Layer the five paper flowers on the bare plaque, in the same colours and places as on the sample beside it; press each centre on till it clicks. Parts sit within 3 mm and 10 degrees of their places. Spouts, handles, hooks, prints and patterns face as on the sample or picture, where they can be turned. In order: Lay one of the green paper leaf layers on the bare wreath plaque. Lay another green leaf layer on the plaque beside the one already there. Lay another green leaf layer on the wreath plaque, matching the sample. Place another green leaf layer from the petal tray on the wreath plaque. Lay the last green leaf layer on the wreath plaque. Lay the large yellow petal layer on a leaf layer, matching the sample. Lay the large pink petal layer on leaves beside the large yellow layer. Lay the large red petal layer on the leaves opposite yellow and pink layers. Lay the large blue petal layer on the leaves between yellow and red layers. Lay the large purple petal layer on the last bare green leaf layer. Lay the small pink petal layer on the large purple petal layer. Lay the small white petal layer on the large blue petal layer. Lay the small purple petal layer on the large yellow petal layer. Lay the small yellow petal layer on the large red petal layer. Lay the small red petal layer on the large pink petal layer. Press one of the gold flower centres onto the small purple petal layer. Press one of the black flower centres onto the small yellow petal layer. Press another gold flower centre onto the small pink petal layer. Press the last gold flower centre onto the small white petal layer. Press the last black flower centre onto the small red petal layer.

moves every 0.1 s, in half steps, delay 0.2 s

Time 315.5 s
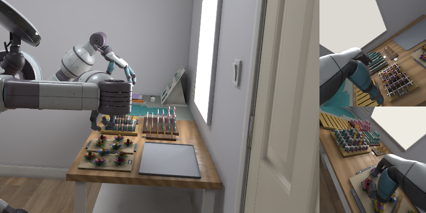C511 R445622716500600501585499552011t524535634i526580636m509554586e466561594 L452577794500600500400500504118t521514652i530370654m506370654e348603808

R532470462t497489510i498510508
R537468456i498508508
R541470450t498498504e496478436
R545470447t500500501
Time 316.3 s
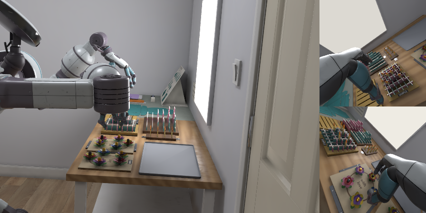C511 R458611700500600501585499552037t521518643i522599644m509554592e464556573 L452577794500600500400500504118t521514652i530370654m506370654e348603808

R554482435e481490427
R548486443
R535492458
R524494471498502500500
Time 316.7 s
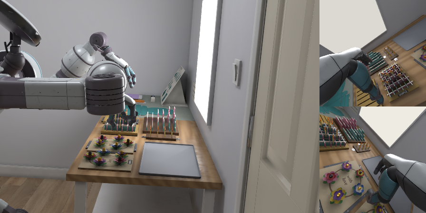C511 R469606687500600501585499552038t522518643i522599645m509554593e461554557 L452577794500600500400500504118t521514652i530370654m506370654e348603808

R513496485
R506498492
R502500498
hold
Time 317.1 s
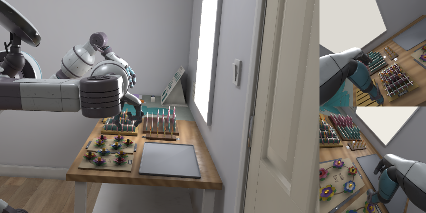C511 R475605680500600500586500552038t522518643i522599645m509554593e459554550 L452577794500600500400500504118t521514652i530370654m506370654e348603808

hold
hold
R500500500
hold
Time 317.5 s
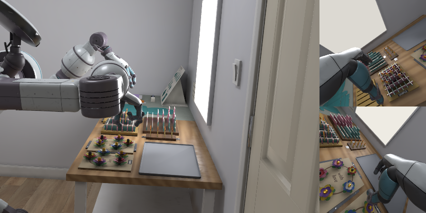C511 R475605680500600500586500552038t522518643i522599645m509554593e459554550 L452577794500600500400500504118t521514652i530370654m506370654e348603808

hold
hold
hold
hold
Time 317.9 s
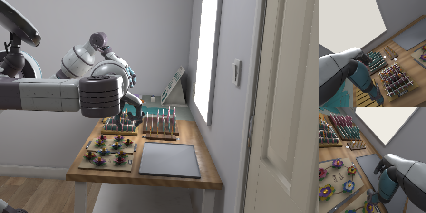C511 R475605680500600500586500552038t522518643i522599645m509554593e459554550 L452577794500600500400500504118t521514652i530370654m506370654e348603808

done
